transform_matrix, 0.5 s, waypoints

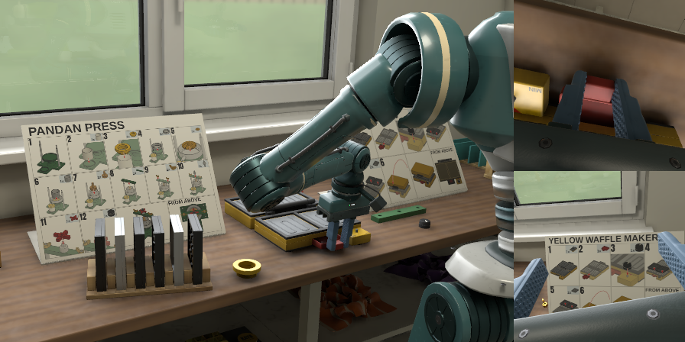R 488 -221 393, 89 44 -7, 45 -88 13, 110. L 345 205 25, 12 3 -99, -31 95 -1, 27. Base. Camera -841 688 563, 93 -23 -29, -23 -97 3
right matrix: 0.005 0.449 0.893 0.488 0.145 -0.884 0.444 -0.221 0.989 0.127 -0.070 0.393; gripper: 0.110
left matrix: -0.944 -0.307 0.119 0.345 -0.306 0.952 0.031 0.205 -0.123 -0.008 -0.992 0.025; gripper: 0.027
base: 0.000 0.000 0.000

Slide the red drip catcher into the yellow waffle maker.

right matrix: 0.005 0.449 0.894 0.488 0.145 -0.884 0.443 -0.221 0.989 0.127 -0.070 0.393
left matrix: -0.942 -0.319 0.103 0.358 -0.318 0.948 0.029 0.209 -0.106 -0.006 -0.994 0.025; gripper: 0.017
